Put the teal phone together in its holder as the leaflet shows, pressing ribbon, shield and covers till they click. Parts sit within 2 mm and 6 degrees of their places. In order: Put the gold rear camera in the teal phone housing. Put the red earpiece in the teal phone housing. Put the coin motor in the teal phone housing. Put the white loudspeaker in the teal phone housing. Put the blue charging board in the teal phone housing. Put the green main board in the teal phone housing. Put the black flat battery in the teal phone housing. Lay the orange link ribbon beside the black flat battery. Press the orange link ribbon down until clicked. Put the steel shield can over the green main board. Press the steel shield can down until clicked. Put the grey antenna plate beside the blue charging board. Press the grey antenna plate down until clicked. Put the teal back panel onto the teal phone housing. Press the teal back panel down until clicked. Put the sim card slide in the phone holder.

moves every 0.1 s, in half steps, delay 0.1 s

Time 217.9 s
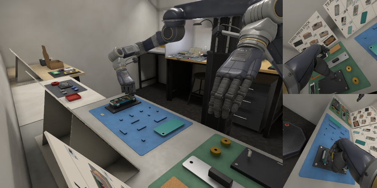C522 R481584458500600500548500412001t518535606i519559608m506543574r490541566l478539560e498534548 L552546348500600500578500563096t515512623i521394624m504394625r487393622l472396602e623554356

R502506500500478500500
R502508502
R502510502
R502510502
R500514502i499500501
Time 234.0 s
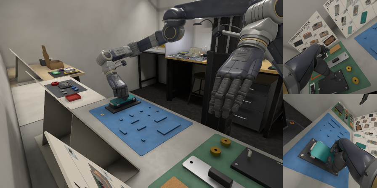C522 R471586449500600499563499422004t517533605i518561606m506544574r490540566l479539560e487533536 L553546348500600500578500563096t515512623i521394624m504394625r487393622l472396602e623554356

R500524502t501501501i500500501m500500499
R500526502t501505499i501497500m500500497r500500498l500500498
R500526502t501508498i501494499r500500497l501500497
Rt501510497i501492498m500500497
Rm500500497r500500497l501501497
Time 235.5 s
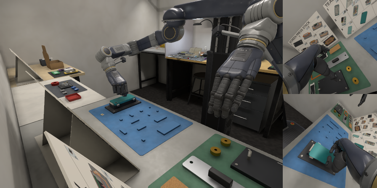C522 R471580450500600500563500422004t517533606i518561608m506543572r490540565l479539558e486531536 L552546348500600500578500563096t515512623i521394624m504394625r487393622l472396602e623554356

R500486502m500500501l500500501
R500492502m500500501
hold
hold
hold
R483500482500498500500t500494501i499505500
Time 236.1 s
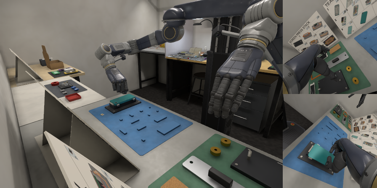C522 R471578450500600500563500422005t517533606i518561608m506543574r490540566l478539560e485529536 L552546348500600500578500563096t515512623i521394624m504394625r487393622l472396602e623554356

R464500461500496500500
R447500445500494500500t500496500e460488431
R438500436500492502500e457482417
R433506431500492502500e462486405
R436516435500492500500e471494399
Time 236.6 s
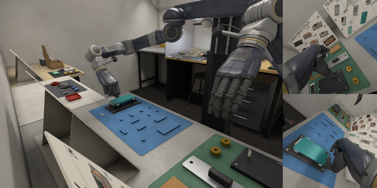C522 R460578439500600500566500425012t517528607i517566608m506543574r490540566l478539560e477527522 L552546348500600500578500563096t515512623i521394624m504394625r487393622l472396602e623554356

R452538450500492500500e483506412
R469554468498492502500e494516434
R484548486
R495530497
R502516502
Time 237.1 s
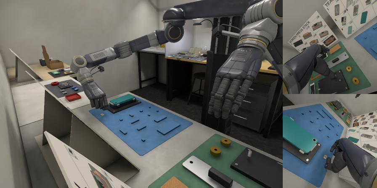C522 R448587427501600500571499429012t517528607i517566608m506543574r490540566l478539560e473529502 L552547348500600500578500563096t515512623i521394624m504394625r487393622l472396602e623554356

R502510502
hold
hold
hold
hold
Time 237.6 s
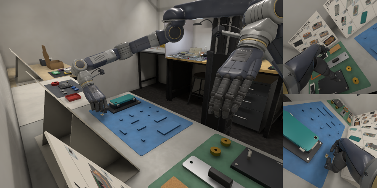C522 R448591426500600500571500429012t517528607i517566608m506543574r490540566l478539560e474530501 L552547348500600500578500563096t515512623i521394624m504394625r487393622l472396602e623554356

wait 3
R502512502
R502526502500502500500
R502526502
R502516502
R502506502
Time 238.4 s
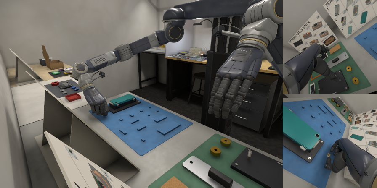C522 R448594427500600500570500429012t517528607i517566608m506543574r490540566l478539560e474532501 L552547348500600500578500563096t515512623i521394624m504394625r487393622l472396602e623554356

hold
hold
Rt500505500i500495500
R500500502
hold
Ri500495500
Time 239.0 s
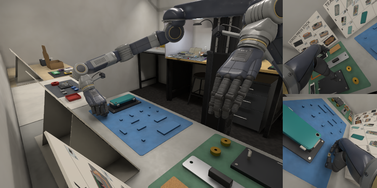C522 R448596426500600500570500429006t517531607i518562608m506543574r490540566l478539560e474533501 L552547348500600500578500563096t515512623i521394624m504394625r487393622l472396602e623554356

Ri500495500
Rt500498499i500499499
Rt500501498i500498498m500500498r500500498l501500498
R501500504m500500497r500500497
Rt500503499i500497499m500500497l501500497
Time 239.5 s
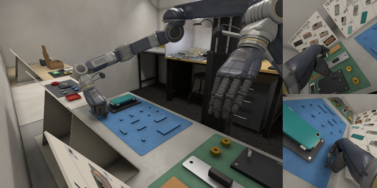C522 R448596426500600500570500429006t517531606i518561607m506543574r490540565l479539559e474533501 L552547348500600500578500563096t515512623i521394624m504394625r487393622l472396602e623554356

R502498502m500500497r500500497
Rt500501499m500500497l500500498
R502492500m500500497r499501498l500501498
R502486502t500501499
R502482502
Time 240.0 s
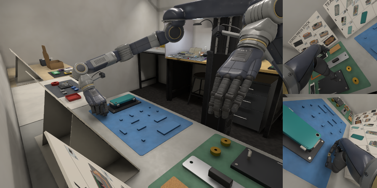C522 R448595427500600500570500429006t518531606i518561608m506544568r490541561l479540555e474533501 L552547348500600500578500563096t515512623i521394624m504394625r487393622l472396602e623554356

R502482502
R502488500
hold
hold
hold
R487500520500502500500e499492504
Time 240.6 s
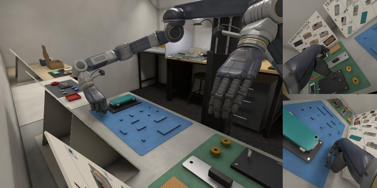C522 R448592427500600500570500429006t518531606i518561608m506544568r490541561l479540555e474532501 L552547348500600500578500563096t515512623i521394624m504394625r487393622l472396602e623554356

R471500539e497490508
R465500548e499494506
R466504545e500496502
R475506534
R485506520
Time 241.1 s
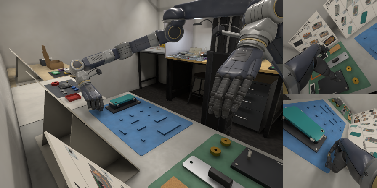C522 R440593436500600500569500428006t518531606i518561608m506544568r490541561l479540555e474530504 L552546348500600500578500563096t515512623i521394624m504394625r487393622l472396602e623554356

R493506509
R499506504
R502506502
R502504502
R502502500
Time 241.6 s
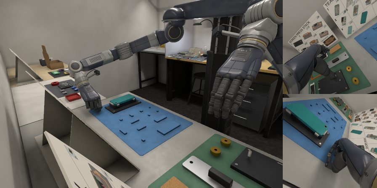C522 R438595438500600500570500428006t518531606i518561608m506543568r490541561l479540555e474531503 L552547348500600500578500563096t515512623i521394624m504394625r487393622l472396602e623554356

R502502500
hold
hold
R502498502500502500500
hold
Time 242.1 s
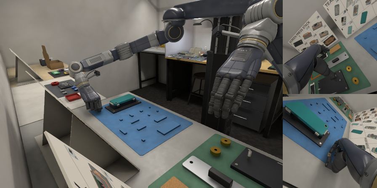C522 R438596438500600500570500428006t518531606i518561608m506543568r490541561l479540555e474531503 L552547348500600500578500563096t515512623i521394624m504394625r487393622l472396602e623554356

hold
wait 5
Rt500501500i500499500
Rt499500500i500499500
Rt500498500i500502500
Rt500497500i500503500
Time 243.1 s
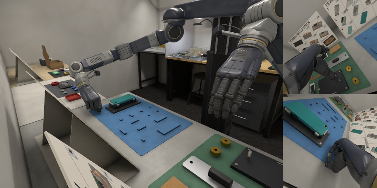C522 R438596438500600500569500428006t517531607i518561608m506543568r490541561l479540555e474531503 L552547348500600500578500563096t515512623i521394624m504394625r487393622l472396602e623554356

Rt500496500i499505500m500500501r500500501l500500501
Rm500500503r500500502l500500502
Rm500500505l500499503
Ri500501500r500500502
Rm500500503r500500502l501499502
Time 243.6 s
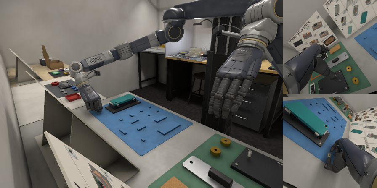C522 R438595438500600500569500428012t517527606i517566608m506543572r490541563l478539557e474531503 L552547348500600500578500563096t515512623i521394624m504394625r487393622l472396602e623554356

Rr500500502
R504492499m500500501r500500502l500500502
R504482499l500500501
R502476502r500500501
R500476502
R502482502
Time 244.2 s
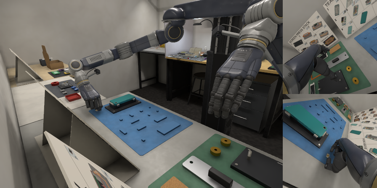C522 R438593438500600500569500428013t517527606i517566608m506543574r490541565l478539560e474530504 L552547348500600500578500563096t515512623i521394624m504394625r487393622l472396602e623554356

hold
hold
hold
R500500502500514500500t500502499i500498499
R500500502500530500500t501508497i501493497m500500498r500500499l500501498
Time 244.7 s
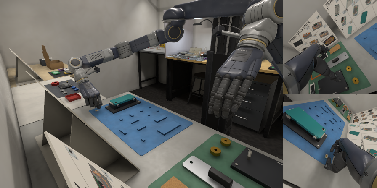C522 R438590438500600500568500427013t517527606i517566608m506543574r490541565l478539560e474529505 L552547348500600500578500563096t515512623i521394624m504394625r487393622l472396602e623554356

R501498504500538500500t500503499i500497499m499500500r500499500l501500500e508506543
R501496504500538500500t501508497i501493497m500500498r500500498l501500498
R501498504500538502500t500499501i500500501m500500501r500500501l500500501
R502500502500536502500t500497502i500502502m500500502l500500501
R502498502498536500500
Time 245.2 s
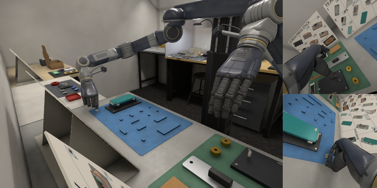C522 R438590439500600501538501408003t518534605i518560606m506543573r490540565l479539559e476531516 L552546348500600500578500563096t515512623i521394624m504394625r487393622l472396602e623554356

R500498502498536500500e513502532
R501498504500538500500
R500498502500538500500
R500500502500536500500
R500498502500536500500e507492523
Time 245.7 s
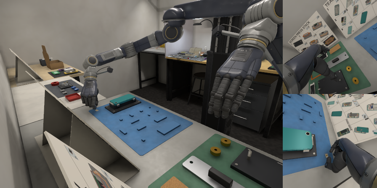C522 R438590439500600500504500400009t518530606i518563608m506543575r490540566l479539560e480532525 L552546348500600500578500563096t515512623i521394624m504394625r487393622l472396602e623554356

R501498504500536500500
R501498504500538500500
R502498502500538500500
R502498502500536500500e502482514
R501500504500536500500
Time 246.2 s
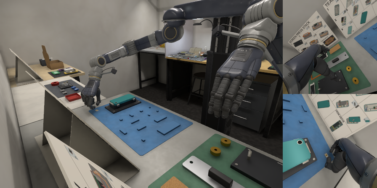C522 R437590440500600500473500404009t518530607i518563608m506543575r490540566l479539560e482530531 L552546348500600500578500563096t515512623i521394624m504394625r487393622l472396602e623554356

R500500502500538502500
R500498502500538502500
R500498502498538500500
R500500502500538500500e498496498
R502500502500534500500
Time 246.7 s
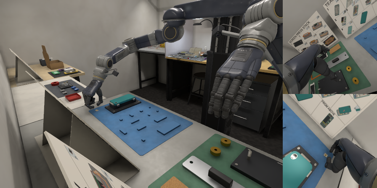C522 R437591440500600500438500421009t518530607i518563608m506543575r490540566l479539560e482526533 L552546348500600500578500563096t515512623i521394624m504394625r487393622l472396602e623554356

R500498500500522500500
hold
R502498502
R502498502
hold
hold
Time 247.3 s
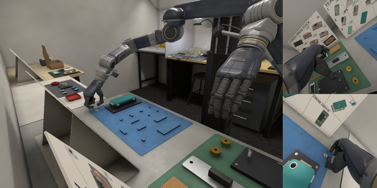C522 R437591440500600500428500430009t518530607i518563608m506543575r490540566l479539560e482527532 L552546348500600500578500563096t515512623i521394624m504394625r487393622l472396602e623554356

hold
R500514502500496500500
R500528502500494500500
R500526502
R502516502500498500500
R502506502
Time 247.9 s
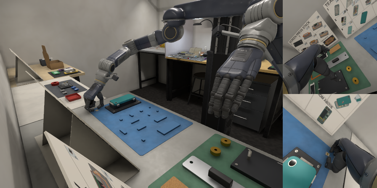C522 R437595441500600500430500428009t518530607i518563608m506543575r490540566l479539560e483529532 L552547348500600500578500563096t515512623i521394624m504394625r487393622l472396602e623554356

Ri499501500
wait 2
Rt500505500i500496501
hold
R502500502
R502500502i501495500
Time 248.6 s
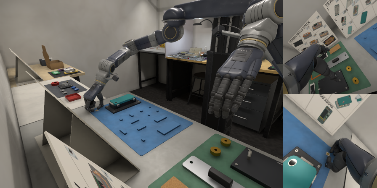C522 R437596440500600500431500428005t518533607i518562608m506543575r490540566l479539560e483529532 L552547348500600500578500563096t515512623i521394624m504394625r487393622l472396602e623554356

Rt500501500i501495500
Rt500499500i501495500
Rt500498499i500499499
Rt500500498i500498498m500500498r500500498l500500498
Rt500501499m500500497r500500497
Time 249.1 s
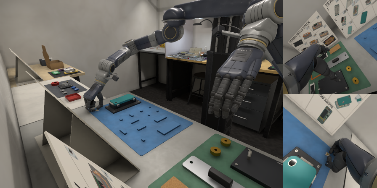C522 R437595441500600500431500428002t518534607i519558608m506543575r490540566l479539560e483529532 L552547348500600500578500563096t515512623i521394624m504394625r487393622l472396602e623554356

Rt500503499i500497499m500500497l501500497
Rm500500497r500500497
R502492502t500502499m500500497r500501498l501501498
R502486502r500501498
R500482500m500501498l500501499e496486503
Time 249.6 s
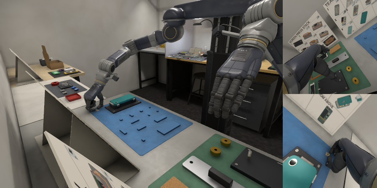C522 R437595441500600500431500428002t517534606i518558608m506543570r490541562l479539556e483529532 L552547348500600500578500563096t515512623i521394624m504394625r487393622l472396602e623554356

R500482500e494484499
R502488500
hold
hold
hold
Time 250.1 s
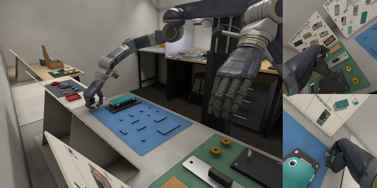C522 R437592441500600500431500428002t517534606i518558608m506544568r490541561l479540555e482527532 L552546348500600500578500563096t515512623i521394624m504394625r487393622l472396602e623554356

R516482512498502500500
R534468525498506500500
R553474543498510500500
R571488556498512500500e545502558
R580496563500514500500
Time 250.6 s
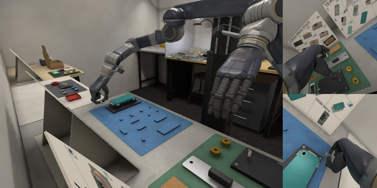C522 R445587447500600499427499432002t517534606i518558608m506544568r490541561l479540555e486526539 L552547348500600500578500563096t515512623i521394624m504394625r487393622l472396602e623554356

R582498563500514500500
R577500557498514500500
R568500551498512500500
R548500535e545502530
R530500522502502498500e520492515
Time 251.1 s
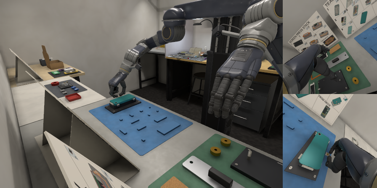C522 R464587461498600497419497441002t517534606i518558608m506544568r490541561l479540555e505531555 L552546348500600500578500563096t515512623i521394624m504394625r487393622l472396602e623554356

R516500512e509494509
R509500507e507500505
R505500505e502498502
Re500498500
hold
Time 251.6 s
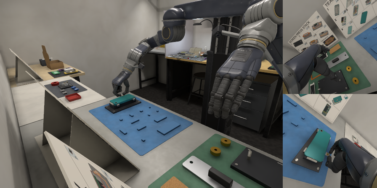C522 R468587465499600498419498442002t517534606i518558608m506544568r490541561l479540555e509530558 L552547348500600500578500563096t515512623i521394624m504394625r487393622l472396602e623554356

hold
hold
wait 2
R504498497498498502500
R503498495498496502500
R505498495
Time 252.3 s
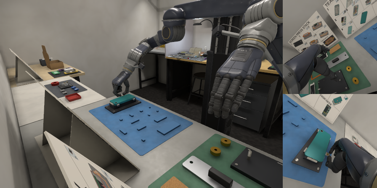C522 R468587465499600497419498441002t517534606i518558608m506544568r490541561l479540555e510530558 L552547348500600500578500563096t515512623i521394624m504394625r487393622l472396602e623554356

hold
R504500497
R504500497
hold
R504498499
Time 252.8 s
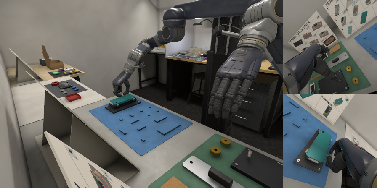C522 R469587464499600497420497440002t517534606i518558608m506544568r490541561l479540555e509530558 L552546348500600500578500563096t515512623i521394624m504394625r487393622l472396602e623554356

hold
hold
hold
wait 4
R500498502
R497498505
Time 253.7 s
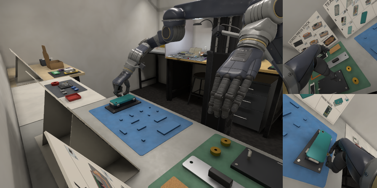C522 R469587464499600497420497440002t517534606i518558608m506544568r490541561l479540555e509531558 L552546348500600500578500563096t515512623i521394624m504394625r487393622l472396602e623554356

R495500509
R495500509
hold
hold
hold
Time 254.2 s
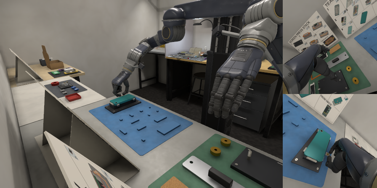C522 R468587465499600497420497440002t517534606i518558608m506544568r490541561l479540555e510530558 L552546348500600500578500563096t515512623i521394624m504394625r487393622l472396602e623554356

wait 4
R506500497498502502500
R507500495496502503500
R508500497
R506500499
R504500497
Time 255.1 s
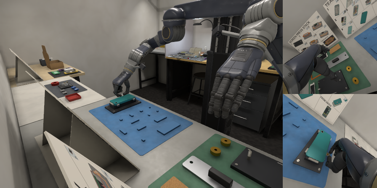C522 R469587464497600496419495441002t517534606i518558608m506544568r490541561l479540555e511531558 L552546348500600500578500563096t515512623i521394624m504394625r487393622l472396602e623554356

R504498497
hold
R504498499
hold
R502500500
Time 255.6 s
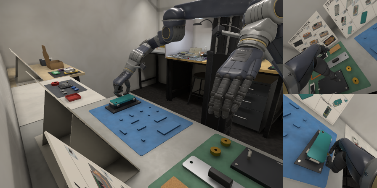C522 R470587463497600496419495441002t517534606i518558608m506544568r490541561l479540555e511532558 L552547348500600500578500563096t515512623i521394624m504394625r487393622l472396602e623554356

hold
hold
hold
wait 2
R502498500
R504498499
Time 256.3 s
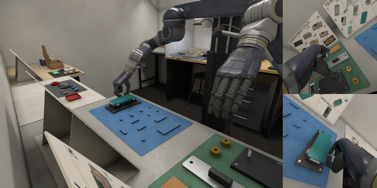C522 R470587463498600496419495441002t518534606i518558608m506544568r490541561l479540555e511532558 L552546348500600500578500563096t515512623i521394624m504394625r487393622l472396602e623554356

R504500497
R504500497
hold
R504498499
hold
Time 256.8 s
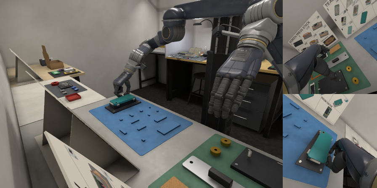C522 R470587463498600496419495441002t517534606i518558608m506544568r490541561l479540555e510533558 L552546348500600500578500563096t515512623i521394624m504394625r487393622l472396602e623554356

hold
hold
Ri501498499
Rt500501500i500499500
Rt500499500i500501500
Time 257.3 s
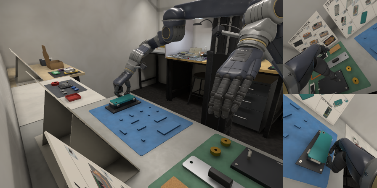C522 R470587463498600496419495441002t517534606i518558608m506544568r490541561l479540555e510533558 L552546348500600500578500563096t515512623i521394624m504394625r487393622l472396602e623554356

Rt500497501i499502500
Rt500496501i499504500
Rt500494501i499505500
Rt500487501i499512500m500500502r500500502l500500502
R502500500t498480501i498516499l500499503
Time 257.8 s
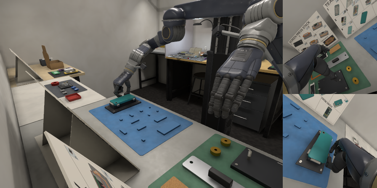C522 R470587462498600496419495441007t516531606i518562608m506544568r490541561l479540555e510533558 L552546348500600500578500563096t515512623i521394624m504394625r487393622l472396602e623554356

Rt499481500m500499505
Rt499486499r500500502l500499502
Rt501495499m500500503r500500502
Rt501503498
R500498502t501505498m500500501r500499501l501500501
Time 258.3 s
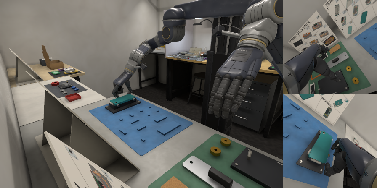C522 R470587462498600496419496441035t515510608i516578607m506543573r490541564l478539559e510533557 L552547348500600500578500563096t515512623i521394624m504394625r487393622l472396602e623554356

R497498507t501505499r500499501
R492498513
R492500517502502502500r500500501
R503504518502504500500
R510504515502506498500
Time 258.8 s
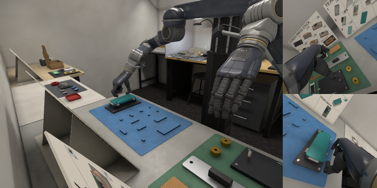C522 R469587465497600496419496441029t516516607i516578607m506543574r490540566l479539560e511532559 L552546348500600500578500563096t515512623i521394624m504394625r487393622l472396602e623554356

R516504512502506498500e507500503
R518506512504504497500
R516506512504504497500
R516504510502506500500e502496502
R517504508502506500500e498492502
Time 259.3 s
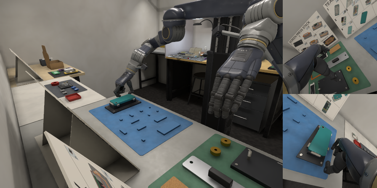C522 R473589468499600499416499445029t516516607i516578607m506543574r490540566l479539560e514532560 L552546348500600500578500563096t515512623i521394624m504394625r487393622l472396602e623554356

R518502499e490492498
R515498492e483494492
R514496488
R512496488
R509498491
